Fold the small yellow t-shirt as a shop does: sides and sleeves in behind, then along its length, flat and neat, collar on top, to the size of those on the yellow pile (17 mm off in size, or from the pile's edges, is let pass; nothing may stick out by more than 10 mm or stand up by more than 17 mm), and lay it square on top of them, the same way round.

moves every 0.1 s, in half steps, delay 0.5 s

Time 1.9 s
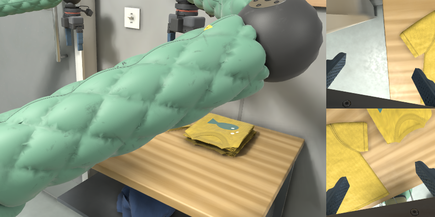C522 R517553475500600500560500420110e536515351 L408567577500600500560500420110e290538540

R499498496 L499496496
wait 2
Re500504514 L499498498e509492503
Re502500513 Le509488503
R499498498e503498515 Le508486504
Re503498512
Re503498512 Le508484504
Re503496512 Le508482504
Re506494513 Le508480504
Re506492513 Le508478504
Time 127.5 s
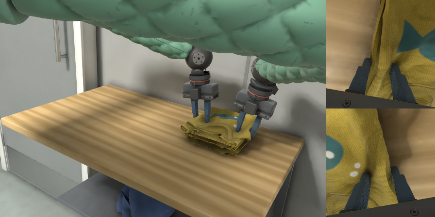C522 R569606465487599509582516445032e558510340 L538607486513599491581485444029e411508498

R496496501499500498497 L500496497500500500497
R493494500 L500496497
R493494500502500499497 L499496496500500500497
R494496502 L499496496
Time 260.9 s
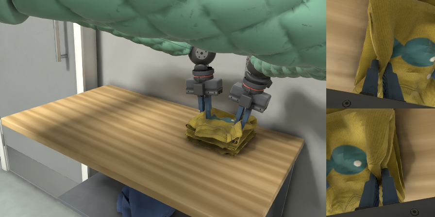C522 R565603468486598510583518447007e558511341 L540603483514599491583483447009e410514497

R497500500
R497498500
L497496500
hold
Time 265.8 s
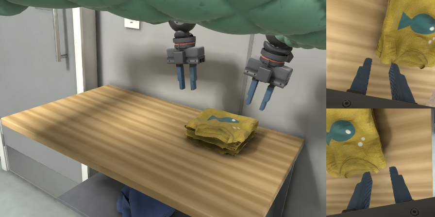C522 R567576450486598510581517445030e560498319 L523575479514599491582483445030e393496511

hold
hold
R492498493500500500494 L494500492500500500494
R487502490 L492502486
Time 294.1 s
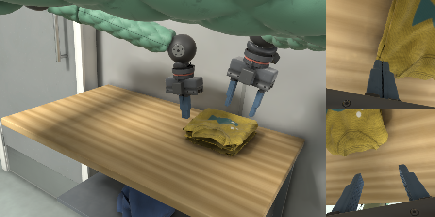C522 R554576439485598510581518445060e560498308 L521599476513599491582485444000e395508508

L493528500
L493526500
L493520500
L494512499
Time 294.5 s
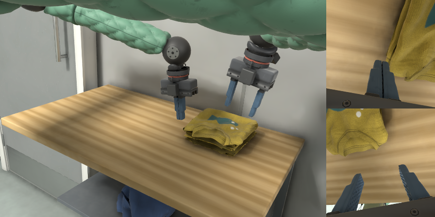C522 R554576438485598510581518445060e559498308 L519603477513599491582485444000e393511509

L499506498
L500500497
L504498495e522506486
L505498494
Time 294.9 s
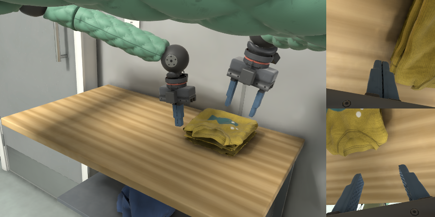C522 R554576438485598510581518445060e560498308 L518608477513599491582485444000e393514509

L508496491
L508496491
L508496491
L505498494
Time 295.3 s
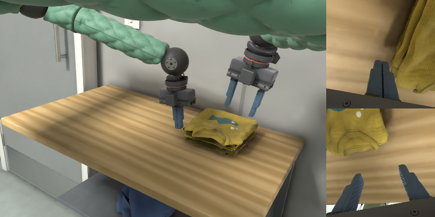C522 R554576438485598510581518445060e560498308 L519610477513599491582485444000e393515508

L504496495
L502496496
L500496497
hold
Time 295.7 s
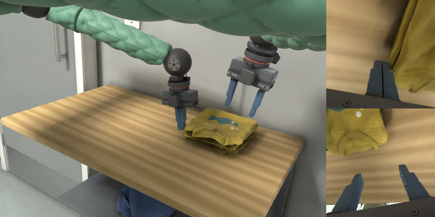C522 R554576438485598510581518445060e560498308 L521610475513599491582485444000e396515507

L496496501
L494496502
L489494506
L485492507
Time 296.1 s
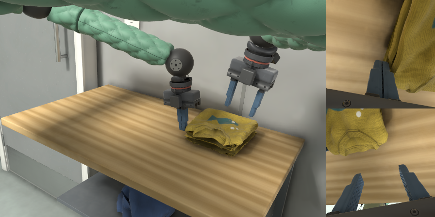C522 R554576438485598510581518445060e560498308 L522610475513599491582485444000e397515506

L480490510
L480490510
L486492508
hold
L497496500
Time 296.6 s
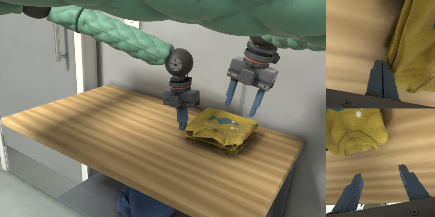C522 R554576438485598510581518445060e560498308 L521609475513599491582485444000e395515507

hold
L497492500500500500536
L495478496
L494460495499500498500e509488498
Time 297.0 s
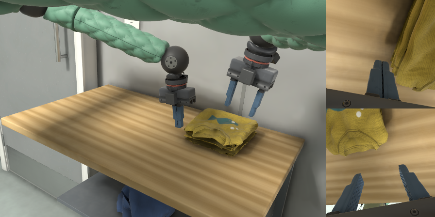C522 R554576438485598510581517445060e559498308 L518608477513599491582485444000e393514509

L492450493e506482501
L491450492e501482502
L491454489499500498500e503488500
L493456490
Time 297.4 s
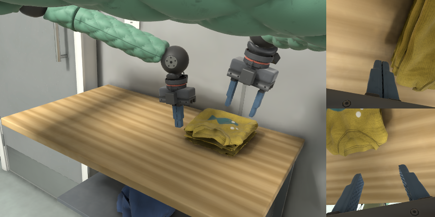C522 R554576438485598510581518445060e560498308 L518608477513599491582485444000e393513509

L491460489499500498500
L493460488
L493460488499500498500
L493462485
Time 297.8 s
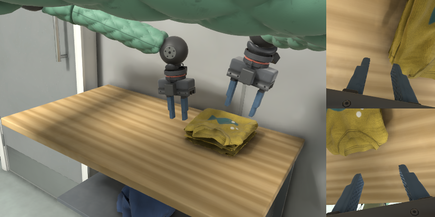C522 R554576438485598510581518445060e560499308 L517599476513599491581484444036e391507511

L494464482499500498500
L497464480e511492494
L499466478498500497500e515490493
L499468478
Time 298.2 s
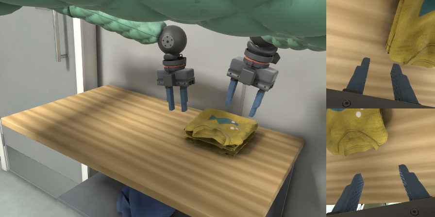C522 R554576438485598510581518445060e559499308 L516591473514598490581483445036e389504512

L497470477
L497470477499500498500
L498482484
hold
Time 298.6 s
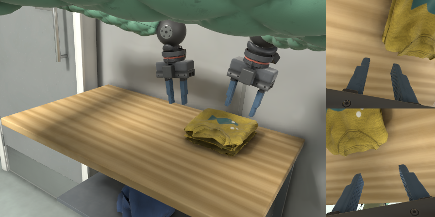C522 R554576438485598510581518445060e560498308 L516584470515598489581481445036e389500513

hold
hold
R499494496502500499494 L491492502500500497500
R501490492504500499500 L486488501502500496500
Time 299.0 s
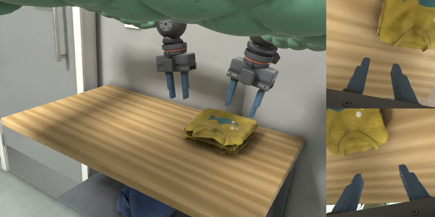C522 R554576438485598510581518445060e560499308 L516578466517598488581480445036e389498513

R503484485506500501500 L480482500504500495500
R504482482507500500494 L479480499504500495500
R507482480507500500500 L476480501502500493500
R508484481507500500494 L472480504504500492500
R508482481507500500500 L471478502504500492500
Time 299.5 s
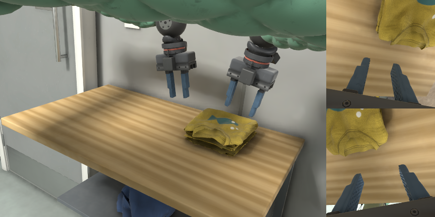C522 R555576438486598510581518445055e559498307 L515578466518598489581479445036e387497514

R507480480509500498494 L471476502504500492500
R506478478509500498500 L470476500504502492500
R509480478510500500500 L470476500504502492500e477488510
R509480478510498500500 L471476502504500492500
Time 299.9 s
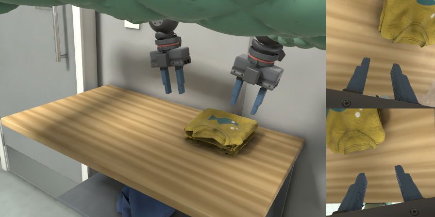C522 R556573435486598515582520446041e558498300 L511575466522597491580477444036e382495517

R507482480507498500500 L473478501502500493500
R507482482507500500500 L474480502502500493500
R505484484507500500500 L476482501502500493500
R503486485 L478484501502500496500
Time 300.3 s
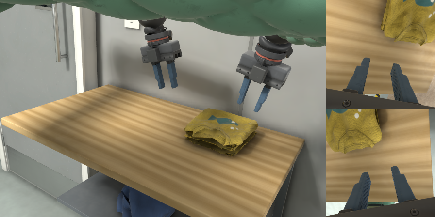C522 R558569430486597521582523447036e557497292 L506570466528596494578474443036e375492520

R503488488504500499500 L483486501502500496500
R502490493 L490490500
hold
hold
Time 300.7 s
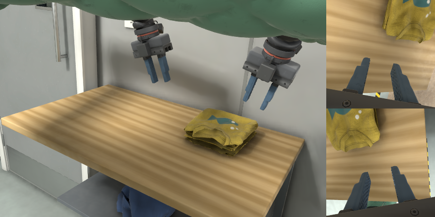C522 R561566426486595527582526449036e555496286 L501566467533594496576471442036e369490522

L497498500
hold
hold
R488492494500500500540 L485494497500500500540
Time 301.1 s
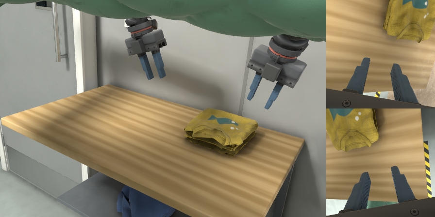C522 R562565424487595529582527450036e554495283 L498564467535594497576470442036e367489523

R480490487500500500540 L474490492500500500540
R474488482500500500540 L464488490500500500540
R471486479500500500527 L457486487500500500540
R469484476 L455486487500500500523
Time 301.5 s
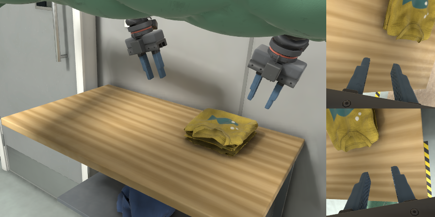C522 R562565425487595529582527450036e554495283 L498565467535594497576470442036e367489523

R469486476 L453484488e478494507
R467486477 L455486487e476492505
R470486480 L457486487e481492505
R474490482 L461492489
